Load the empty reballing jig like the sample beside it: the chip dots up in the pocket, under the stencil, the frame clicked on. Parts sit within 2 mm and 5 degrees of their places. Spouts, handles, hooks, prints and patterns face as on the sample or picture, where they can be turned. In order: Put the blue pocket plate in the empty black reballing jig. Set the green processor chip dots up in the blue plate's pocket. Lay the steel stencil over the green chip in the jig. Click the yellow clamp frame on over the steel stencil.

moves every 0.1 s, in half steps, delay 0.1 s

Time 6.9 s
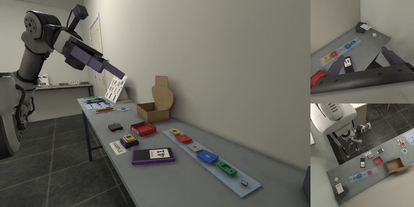C514 R477499336582554480488482402110e368530371

hold
R506502503
R515508508
R534518516
R554530524500498500500
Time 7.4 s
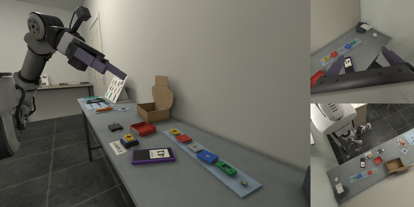C514 R479500337582554480488482402110e369530372

R573542534502490504500
R586552540505478509460
R592558541509470511460
R592562539509466513460
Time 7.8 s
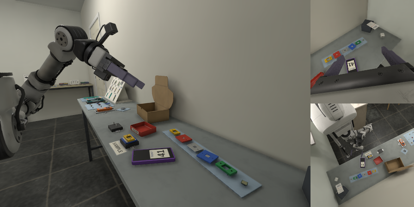C514 R495510345581558489498484401110e374526376

R593564537506466515500
R591568536506466515460e583408527
R589570534506466515500
R585574530505466513500
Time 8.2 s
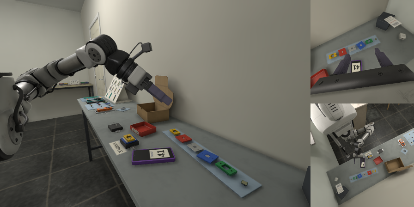C514 R513523352575566510523489403070e387507381

R583576527503468512500
R582580523502468514500
R580584521502470514500
R577586517503472512500
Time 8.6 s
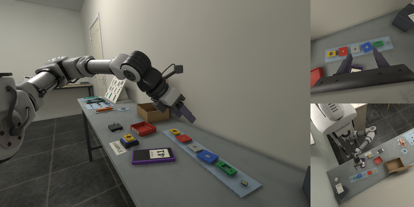C514 R531539358563573527545495411062e411496385

R571586514501474512500
R563582511499476510500
R552574506499480508500
R540560502500488504500
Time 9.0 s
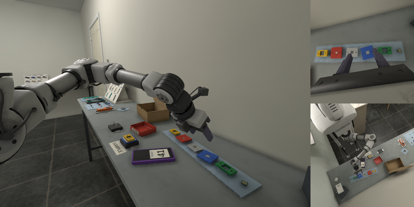C514 R545557360552577537560499420062e436497386

R528542501500494502500
R518526500
R510514499
R504508498
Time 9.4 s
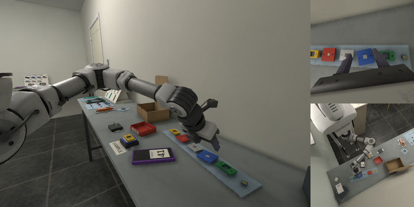C514 R550565361549578539563500422062e447502385

R502504500
hold
hold
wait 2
R500510498500498500500
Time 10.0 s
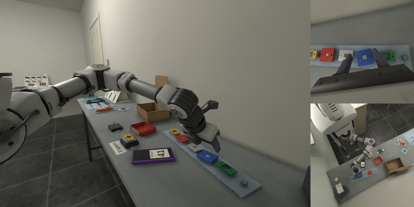C514 R550565361549578539563500422062e447503385

R500522498
R502534498500498500500
R502536498500498500500
R500528498
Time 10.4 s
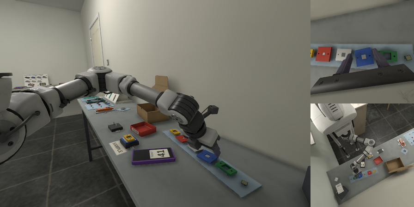C514 R551570360549578540564500423062e448505385

R500518500
R500510500
R500506500
hold
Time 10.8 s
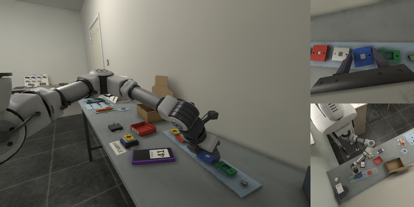C514 R551574360548578540564500423062e450508386

hold
R500500500500500500491
hold
hold
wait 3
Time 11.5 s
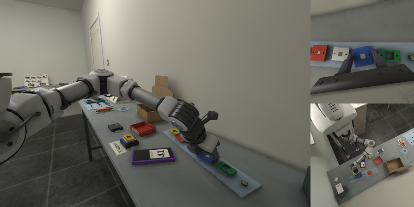C514 R551574360548578540564500423055e450508386

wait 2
R500488500
R496474502
R487456511
R471446523
R447448540e425462508
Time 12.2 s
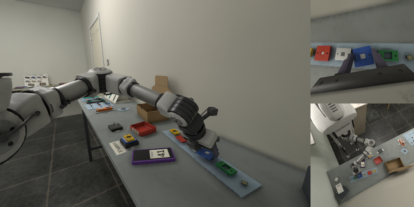C514 R550569361548578540564500423055e447505386

R427460556500502500500e399464507
R416474567e381480507
R412486571500504500500
R410496570
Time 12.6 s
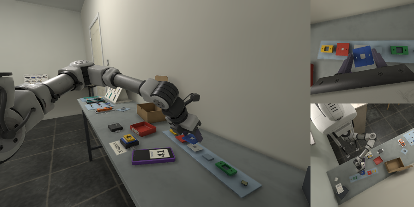C514 R536560371549578540563500423055e428499387

R408498570500504500500
R408500570
R408500570500504500500e385500465
R410500570
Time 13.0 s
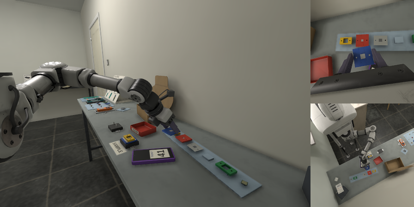C514 R517560386550578538561499421055e401500385

R409500572502502500500
R409500572502502500500
R409500572500504500500
R408500570
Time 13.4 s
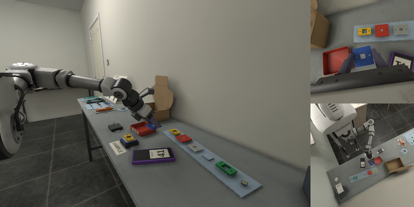C514 R496560402551578537559500420055e375502373

R407500572500502500500
R410500570502504500500
R409500572
R410502570500502500500
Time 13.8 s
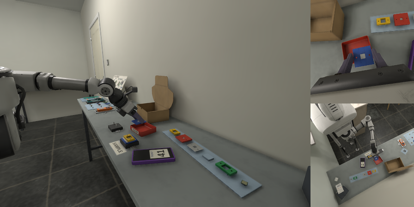C514 R479560415552578536558500418055e364504365

R414506567500502502500
R425510556
R440512548500502500500
R458512534
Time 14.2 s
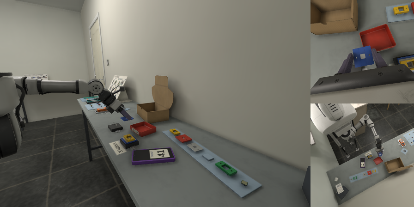C514 R462561428552578535556500417055e356510358

R471510521
R485508510
R493506507
hold
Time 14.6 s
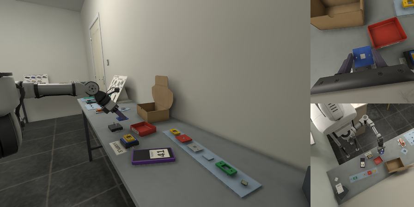C514 R455563433553578535556499417055e354514356

hold
hold
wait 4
R488502497
R475504493
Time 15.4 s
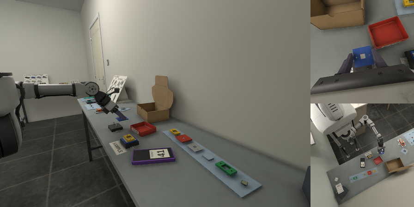C514 R455564434553578535556499417055e354514357

R459508489
R453510489502498500500
R463514492
R479516494
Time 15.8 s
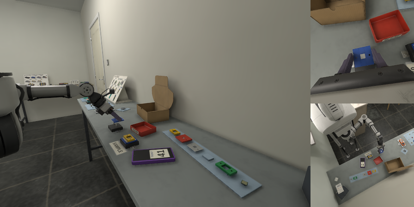C514 R447565432552578535556500417055e350515351

R492520497
R498522500
R500522502
R500522500
